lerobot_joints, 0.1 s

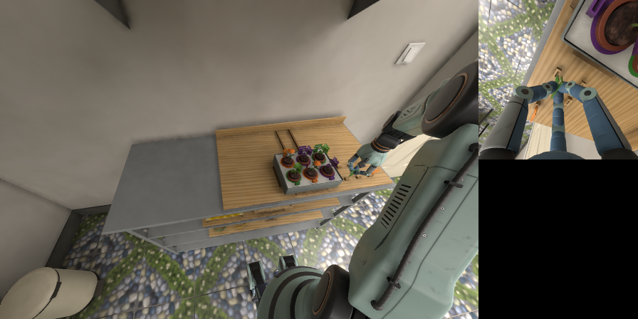R joints 45 30 97 9 47 -51, 352 -366 86, 0 1 -100, 100 0 0, 0, tips 0 -9 146, 6 4 146, -6 4 146. Torso joints 247. Base. Camera 48 198 668, 60 -10 -79, -16 -99 0
{"j1.pos": 45.0, "j2.pos": 30.2, "j3.pos": 96.7, "j4.pos": 9.4, "j5.pos": 47.2, "j6.pos": -51.1, "grip.pos": 0, "thumb_x.pos": 0.0, "thumb_y.pos": -9.4, "thumb_z.pos": 146.4, "index_x.pos": 5.6, "index_y.pos": 3.5, "index_z.pos": 146.4, "middle_x.pos": -5.9, "middle_y.pos": 3.7, "middle_z.pos": 146.2, "t1.pos": 247.3, "forward.pos": 0.0, "left.pos": 0.0, "turn_left.pos": 0.0}

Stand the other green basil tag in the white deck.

{"j1.pos": 45.1, "j2.pos": 30.1, "j3.pos": 96.6, "j4.pos": 9.4, "j5.pos": 47.5, "j6.pos": -51.0, "grip.pos": 0, "thumb_x.pos": 0.0, "thumb_y.pos": 1.3, "thumb_z.pos": 140.9, "index_x.pos": -7.9, "index_y.pos": -5.2, "index_z.pos": 137.1, "middle_x.pos": 6.5, "middle_y.pos": -3.4, "middle_z.pos": 137.7, "t1.pos": 247.2, "forward.pos": 0.0, "left.pos": -0.1, "turn_left.pos": 0.0}
